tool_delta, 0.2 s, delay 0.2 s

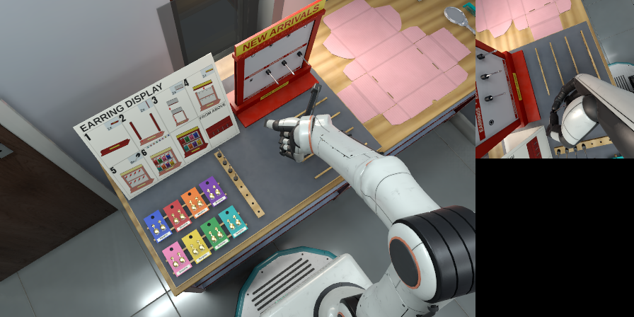R 109 974 480, -66 60 46, 68 74 2, 0, tips 24 49 154, 28 77 157, 9 64 89, -15 61 80, -31 59 73. Base. Camera 1096, 0 93 36, 100 0 0

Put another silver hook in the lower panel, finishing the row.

R538484518518517519499t505520490i502482488m500499501r500500500l501500500 B500500500
